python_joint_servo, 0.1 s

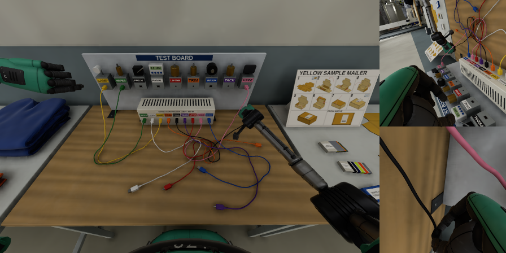R joints 34 29 -34 78 -7 -55 -8, 638 -334 59, 28 -72 -63, 90 42 -8, 5, tips 15 32 124, 16 59 125, 7 44 64, -10 41 57, -22 41 52. L joints 42 94 -36 99 151 -58 -143, 491 358 349, 83 -27 -49, 34 94 6, 12, tips 16 -28 124, 15 -65 126, 6 -43 74, -10 -40 66, -21 -39 59. Torso joints 309. Base. Head 0 43. Camera 110 0 565, 69 0 -73, 0 -100 0
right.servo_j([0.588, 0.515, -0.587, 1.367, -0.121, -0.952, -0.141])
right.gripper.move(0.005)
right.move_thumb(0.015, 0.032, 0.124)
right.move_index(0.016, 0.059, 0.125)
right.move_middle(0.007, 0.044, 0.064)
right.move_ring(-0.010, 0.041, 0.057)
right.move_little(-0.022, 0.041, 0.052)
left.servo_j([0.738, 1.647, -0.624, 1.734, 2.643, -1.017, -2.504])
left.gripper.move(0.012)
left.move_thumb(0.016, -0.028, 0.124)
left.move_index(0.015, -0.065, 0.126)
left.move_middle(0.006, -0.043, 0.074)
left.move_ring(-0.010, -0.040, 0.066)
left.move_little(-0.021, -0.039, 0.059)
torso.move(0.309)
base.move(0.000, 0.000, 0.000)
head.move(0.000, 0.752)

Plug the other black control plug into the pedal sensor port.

right.servo_j([0.589, 0.514, -0.587, 1.365, -0.122, -0.951, -0.140])
right.gripper.move(0.000)
right.move_thumb(0.016, 0.035, 0.123)
right.move_index(0.016, 0.056, 0.124)
right.move_middle(0.007, 0.044, 0.065)
right.move_ring(-0.010, 0.042, 0.059)
right.move_little(-0.022, 0.041, 0.053)
left.move_thumb(0.016, -0.027, 0.124)
left.move_index(0.016, -0.065, 0.126)
left.move_ring(-0.010, -0.041, 0.066)
left.move_little(-0.022, -0.039, 0.060)
